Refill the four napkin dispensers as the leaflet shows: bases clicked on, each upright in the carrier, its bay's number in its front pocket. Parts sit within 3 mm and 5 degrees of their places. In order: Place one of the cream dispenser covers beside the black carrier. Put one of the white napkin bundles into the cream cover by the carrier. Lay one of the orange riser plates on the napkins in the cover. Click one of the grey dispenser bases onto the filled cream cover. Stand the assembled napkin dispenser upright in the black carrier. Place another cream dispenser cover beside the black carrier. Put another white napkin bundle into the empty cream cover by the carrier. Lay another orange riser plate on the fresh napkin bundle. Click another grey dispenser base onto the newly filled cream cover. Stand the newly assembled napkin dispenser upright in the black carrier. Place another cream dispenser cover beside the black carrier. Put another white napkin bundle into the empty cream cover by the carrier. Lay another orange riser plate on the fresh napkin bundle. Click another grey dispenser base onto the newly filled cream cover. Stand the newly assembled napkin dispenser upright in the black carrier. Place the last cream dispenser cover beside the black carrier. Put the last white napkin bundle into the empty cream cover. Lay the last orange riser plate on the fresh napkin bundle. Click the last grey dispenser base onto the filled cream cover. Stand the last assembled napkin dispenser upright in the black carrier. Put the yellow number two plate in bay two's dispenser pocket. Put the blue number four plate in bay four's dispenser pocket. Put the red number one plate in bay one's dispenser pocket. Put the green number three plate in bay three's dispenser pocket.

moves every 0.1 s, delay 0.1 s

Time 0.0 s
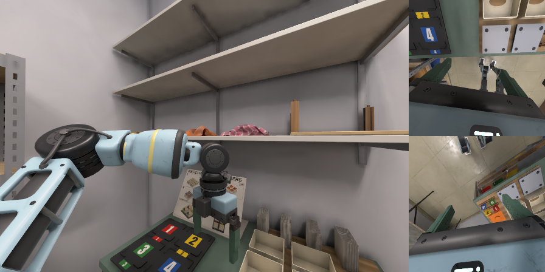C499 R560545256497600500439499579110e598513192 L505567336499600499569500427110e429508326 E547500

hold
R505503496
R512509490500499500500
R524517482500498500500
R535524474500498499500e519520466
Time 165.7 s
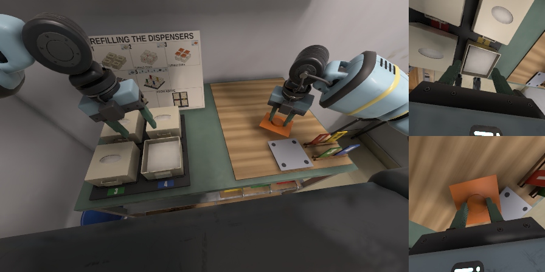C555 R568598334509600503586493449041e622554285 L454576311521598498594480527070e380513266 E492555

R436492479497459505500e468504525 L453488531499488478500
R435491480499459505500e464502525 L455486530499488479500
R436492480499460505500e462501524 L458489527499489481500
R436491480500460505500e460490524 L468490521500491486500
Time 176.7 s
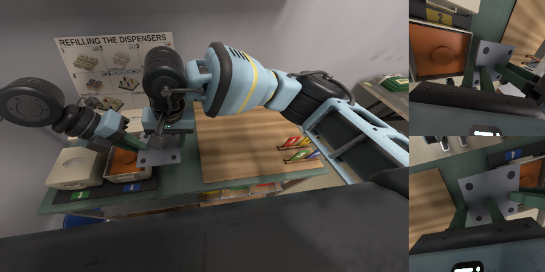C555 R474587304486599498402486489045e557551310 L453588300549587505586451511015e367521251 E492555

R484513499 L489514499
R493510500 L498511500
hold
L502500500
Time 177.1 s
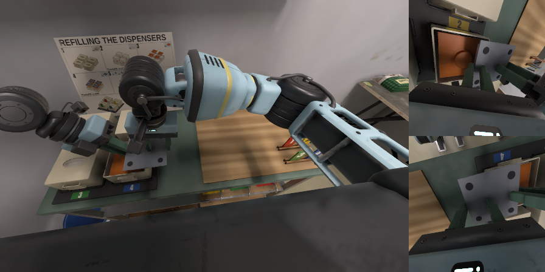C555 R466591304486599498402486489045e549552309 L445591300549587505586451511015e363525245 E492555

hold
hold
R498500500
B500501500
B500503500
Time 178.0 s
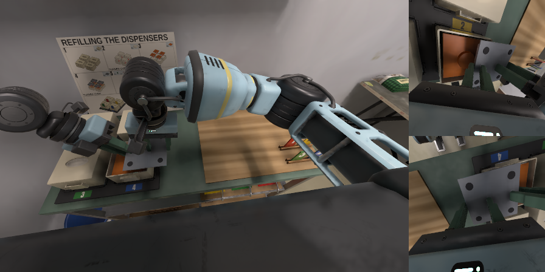C555 R466591304485599498402485489045e550552309 L445591300549587505587451511015e364525246 E492555

B500509499
B500510499
B500510500
B500510500
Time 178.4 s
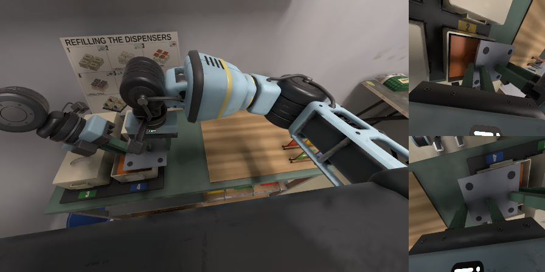C555 R466591304485599498402485489045e550552309 L445591300549587505587451511015e364525246 E492555

B500510500
B500510500
B500510500
B500509499
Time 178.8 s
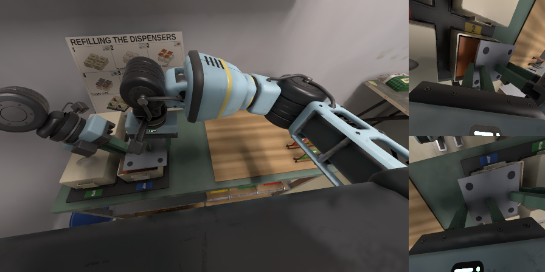C555 R466591304485599498402485489045e550552309 L445591300549587505587451511015e364525246 E492555

B501508499
B501507500
L503500500 B500506500
B500504500
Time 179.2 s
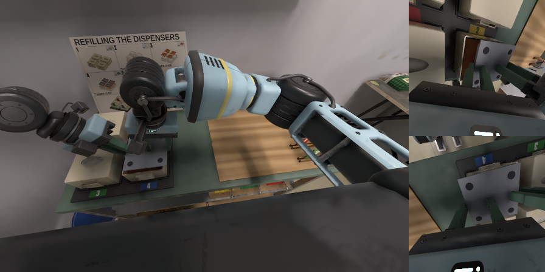C555 R466591304485599498402485489045e550552309 L445591300549587505587451511015e363525245 E492555

B500502500
B500501500
L503500500 B500503500
L502500499500500499500 B500507500
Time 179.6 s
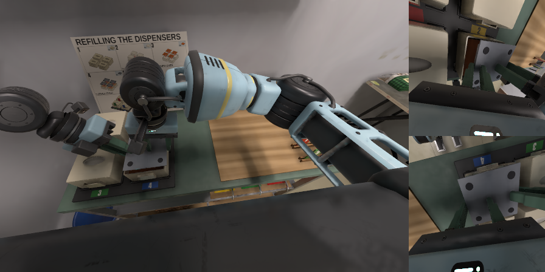C555 R466591304485599498402485489045e549552309 L445591300549587505587451511015e363525245 E492555

L501500499 B500507500
hold
hold
hold
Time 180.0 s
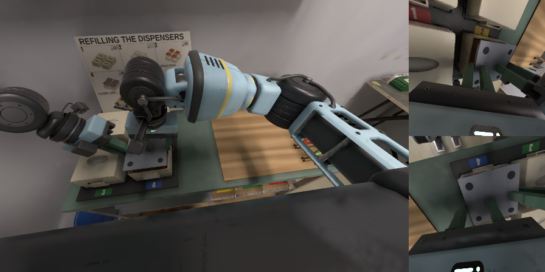C555 R467591304486599498402486489045e550552309 L445591300549587505586451511015e364525246 E492555

hold
hold
hold
hold
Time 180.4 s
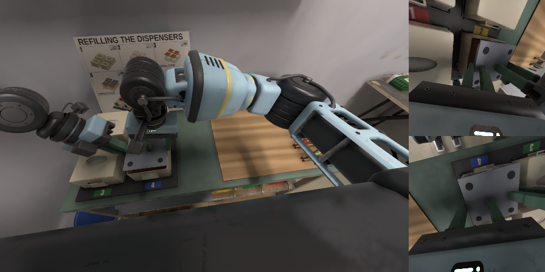C555 R466591304485599498402485489045e550552309 L445591300549587505586451511015e363525245 E492555

hold
hold
R495504498497500501500 L500504499498500500500
R493509497495501502500 L498508498495501500500
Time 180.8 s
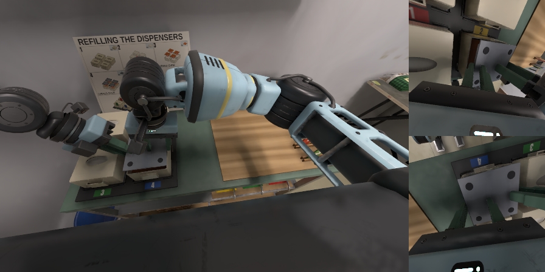C555 R466591304485599498402485489045e550552309 L445591300549587505586451512015e363525245 E492555

R494509498 L499509499
R497506499 L502506500
R499503501 L504503501500500500500
R500501503 L505502503
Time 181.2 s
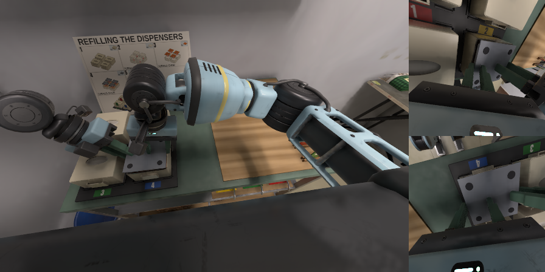C555 R465595303485599494402484490045e549555309 L444595299548588501587452513015e364526247 E492555

R500500503501500500500 L504503503502500498500
R498501501503500499500 L503505501503500497500
R497502498504500499500 L502505499504500497500
R497502498503500499500 L501504498503500497500
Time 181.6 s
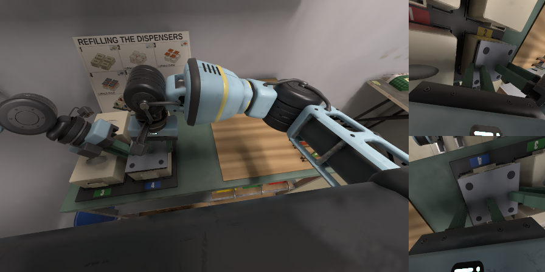C555 R466595304487599497401486490045e549554309 L444596300550587503586450512015e363527247 E492555

R501501500502499501500 L497502497502499499500
R504500501501499503500 L493500496500499502500
R505503501 L494503497
R502508501 L497507499
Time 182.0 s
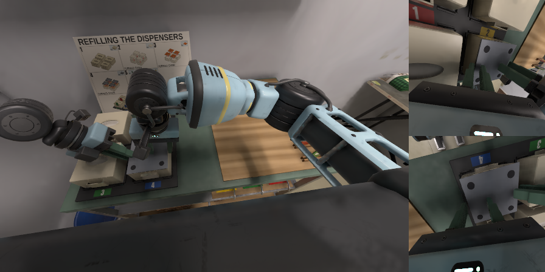C555 R467596304485599499402485488043e550554309 L442597299549587506586450512013e362528244 E492555

R500509501 L499509500
R500507500 L499507500
hold
R500504500 L500505500
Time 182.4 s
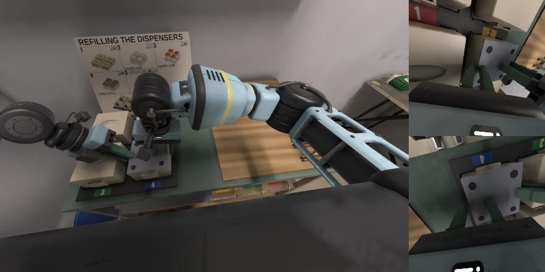C555 R467598305484599500402484488044e551556309 L442599299550587506586450511015e362529244 E492555

R499496498 L500495500
R497487494500500498521 L499482500e501492498
R492482482500499495500 L497462504500500500500e500485493
R488485469501500493500 L494449509501500498540e500486492
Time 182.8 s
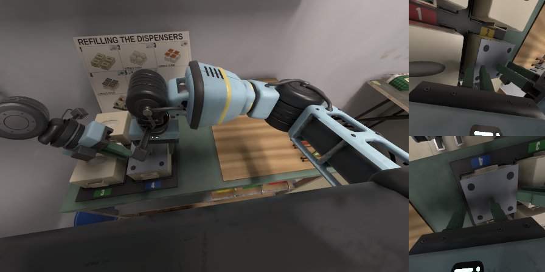C555 R466595303486599499402486488059e550555309 L442594299549587505586450512013e362529243 E492555

R486493461501500491500 L486452520501500493540e499494493
R485495461502500491500e462485489 L477460532502500489540
R489503472501500493500e473486492 L471473540501501487536
R493506486e485489495 L471481542502501487500
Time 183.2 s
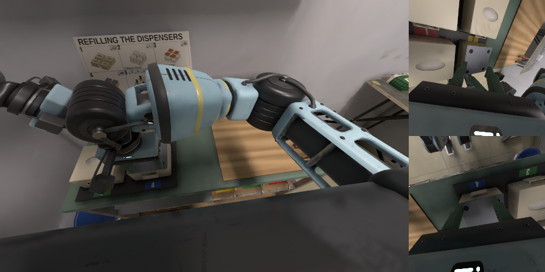C555 R460591287498600501401498488065e536549306 L435574310559580507580441511051e361525240 E492555

R498506495500500499500e495496498 L478489534502500490500
L485493523501500493500
L492498510
L498500503501500499500
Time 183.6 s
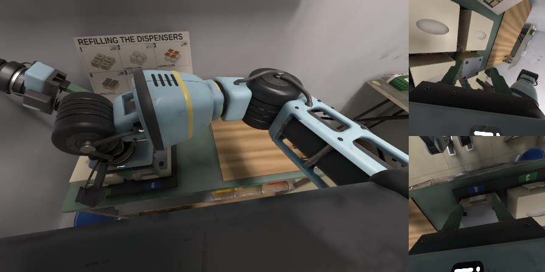C555 R459593285500600501401500488065e532546305 L426570322570572507571430509065e363527245 E492555

hold
hold
R500500500 L500500500
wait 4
R499500500 L499500500
hold
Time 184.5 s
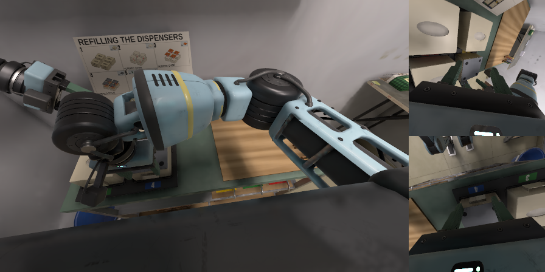C555 R459593285500600501401500488065e532546305 L426570323570571508571430509065e363527245 E492555

hold
hold
Re501493501
Re500482501
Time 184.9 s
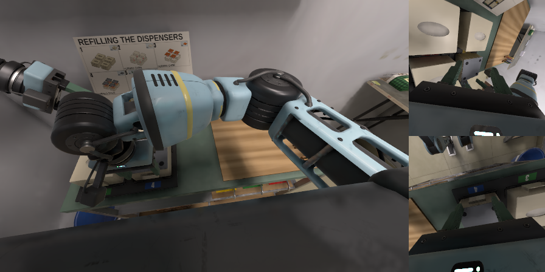C555 R458593285500600501401500488065e532546305 L426570323570571508571430509065e363527245 E492555

Re501473501
R500500500e502470500
Re500471498
R501500500e500472497
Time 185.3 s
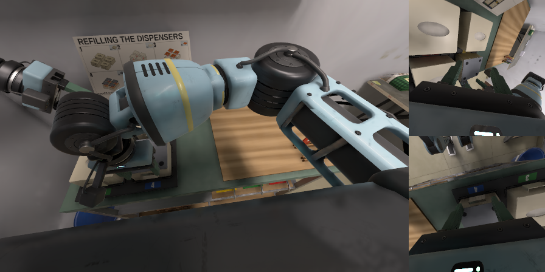C555 R458593285500600501401500488065e532536305 L426569322570571508571430509065e363527245 E492555

Re499481497
hold
hold
hold
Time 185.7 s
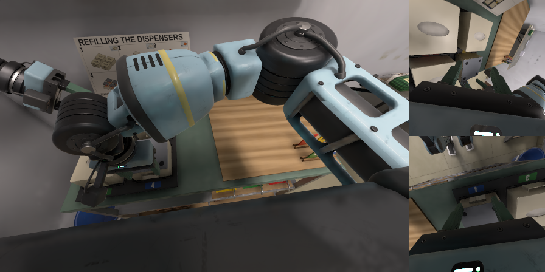C555 R458593285500600501401500488065e532528304 L426570323570571508571430509065e363527245 E492555

hold
R500510500499500500500
R500520500
R500523500499500500500
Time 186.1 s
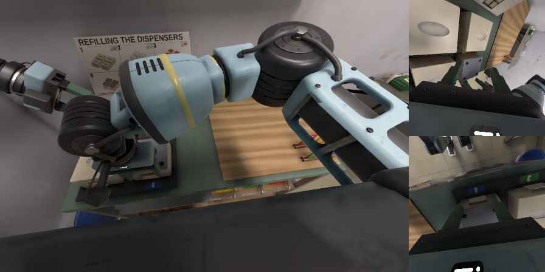C555 R458596285500600500401500488065e532530304 L426570323570571508571430509065e363527245 E492555

R500519501
R500512502
R500507502500500500465
hold
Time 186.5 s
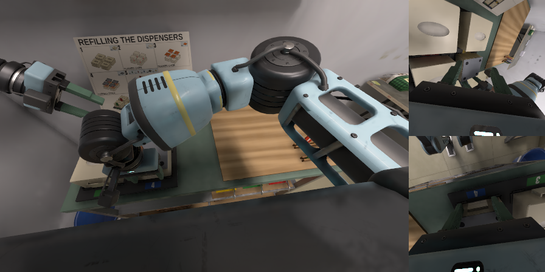C555 R458603285500600500401500488065e532534305 L426570323570571508571430509065e363527245 E492555

hold
R500500500
R500498500
R500487500
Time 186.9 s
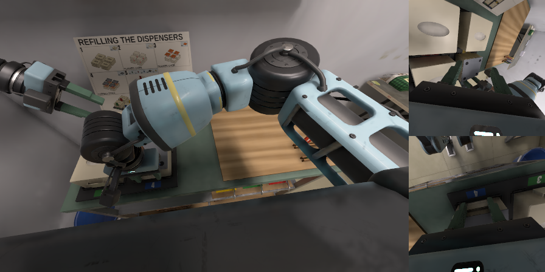C555 R458604285500600500401500488047e532535305 L426570323570571508571430509065e363527245 E492555

R500473501500500501500
R502457504499500505500
R505448508499500512500
R511450516497500524500
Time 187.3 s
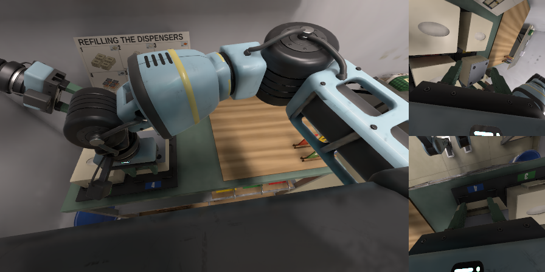C555 R459590287494600499401494488047e535530305 L426570323570571508571430509065e363527245 E492555

R516458524495501534500
R519466528494501540500
R520470529494501543500e593542500
R521471529494500544500e588551488 L507497498500500497500
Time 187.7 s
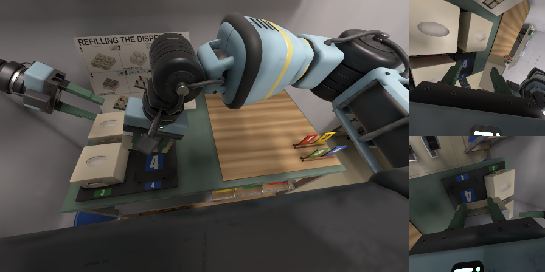C555 R466573296446584493417446490047e566533311 L426570323570571508571430509065e362527245 E492555

R523468530493500545500e579560476 L517494496501500492500
R523469529494501543500e559560470 L529490494501500487500
R522472528495501539500 L538487493502500483500
R519477524495501533500e515534482 L544486491503500480500e497518500
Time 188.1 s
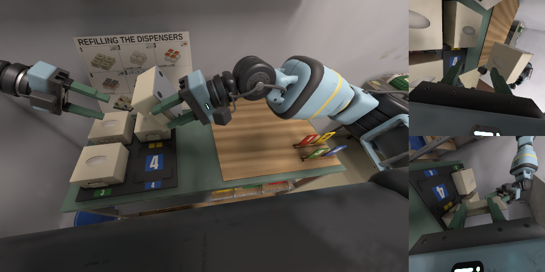C555 R476560309407534489466406496047e599557301 L435567321579561508560421508065e362528245 E492555

R516481519496501526500e507548477 L550482490503500477500e498527501
R511487513498501517500 L553480488503500475500e500533505
R506495506499500509500 L551479489504500476500e503534508
L544484491503500479500e504535508
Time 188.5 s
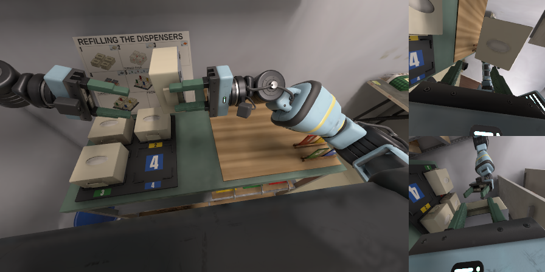C555 R483553316401502490498400500047e604576292 L457559316595531510531405505065e362538245 E492555

R499499500 L532487493502500484500e505530507
L519493496501500490500e504521505
L508497498
L502499499
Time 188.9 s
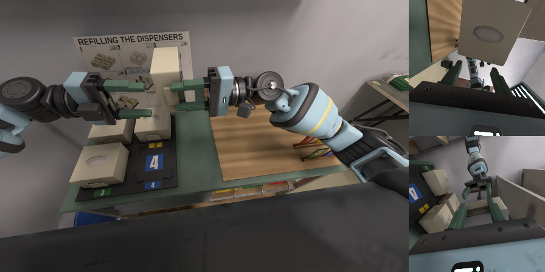C555 R483553316401501489499400501047e603578291 L469554313599511511511401503065e364550249 E492555

hold
hold
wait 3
L512499501501500494500
L524498502501500489500e511527512
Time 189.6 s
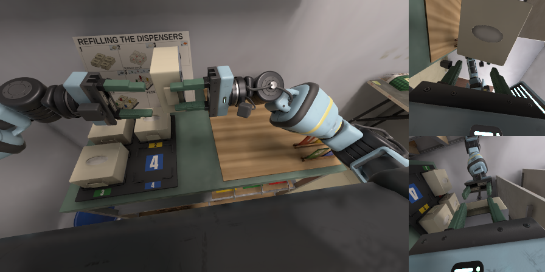C555 R483553316401501489499400501047e603578291 L469554313599510511510401502065e364551249 E492555

R500500500 L528498502501500491500e514529515
L524498502501500496500e513520514
L516499503e509512511
L508500503500500499500
